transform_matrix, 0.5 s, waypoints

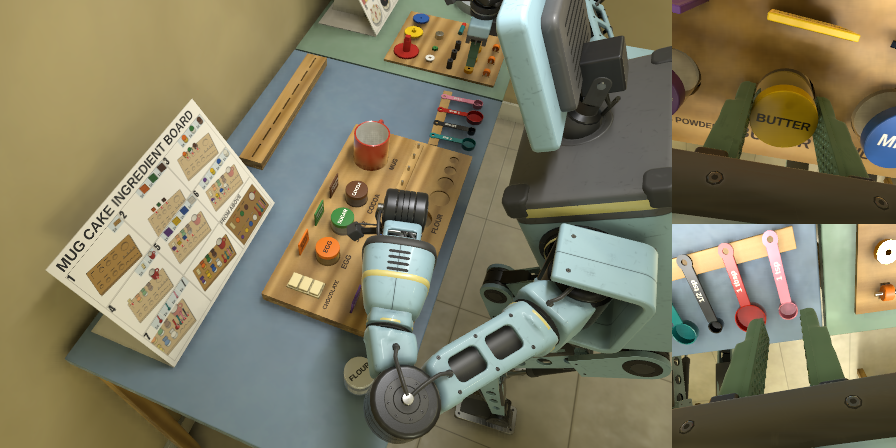R 368 -371 144, 1 0 -100, 6 -100 0, 26. L 365 227 47, -1 0 -100, -2 -100 0, 43. Base. Camera 277 747 941, 22 -54 -81, -93 -37 -1
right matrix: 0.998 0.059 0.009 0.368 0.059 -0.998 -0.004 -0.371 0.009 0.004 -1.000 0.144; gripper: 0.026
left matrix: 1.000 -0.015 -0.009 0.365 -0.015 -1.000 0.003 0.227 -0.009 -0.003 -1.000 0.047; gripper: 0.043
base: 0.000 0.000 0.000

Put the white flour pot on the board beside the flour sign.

left matrix: 1.000 -0.015 -0.009 0.365 -0.015 -1.000 0.003 0.227 -0.010 -0.003 -1.000 0.054; gripper: 0.070
